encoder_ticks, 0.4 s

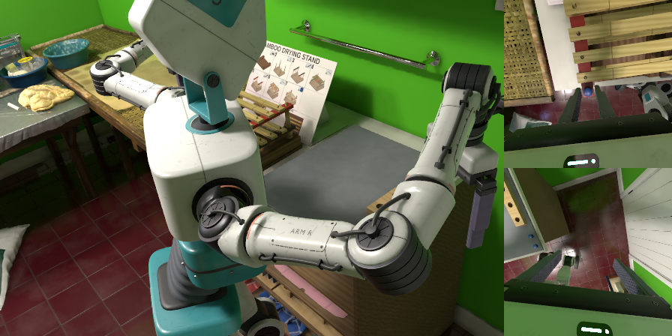R joints 121 54 -94 94 110 -109 43, 439 -300 319, 0 0 -100, 0 -100 0, 128. L joints 78 135 -75 95 99 -96 -13, 67 676 193, 0 0 -100, 45 -89 0, 33. Torso joints 326. Base. Camera 1 -882 923, 13 82 -56, 96 -24 -13
3423,2660,979,3120,3304,804,2541,128,2936,3590,1194,3124,3177,960,1903,33,326,0,0,2048

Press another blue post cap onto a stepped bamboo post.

3423,2660,979,3120,3304,804,2541,128,2914,3603,1266,3191,3209,922,1966,33,326,0,0,2048
